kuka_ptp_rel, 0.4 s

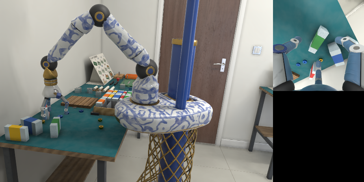R joints 8 38 -13 103 12 41 -11, 502 -142 916, -2 0 -100, 96 -28 -2, 101, tips 0 -59 147, 50 29 146, -50 30 146. Torso joints 590. Base. Camera 585 916 1342, -44 -85 -28, -89 45 5

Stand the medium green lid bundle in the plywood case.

PTP_REL {A1 0.40, A2 1.57, A3 0.36, A4 -0.43, A5 0.33, A6 -1.13, A7 -0.31}
GRIP(86.6)
SET_thumb({thumb_x 0.0, thumb_y 9.9, thumb_z -1.2})
SET_index({index_x -8.3, index_y -5.2, index_z 0.0})
SET_middle({middle_x 8.4, middle_y -5.1, middle_z 0.0})
SET_base({forward -0.3, left -0.2, turn_left 0.00})
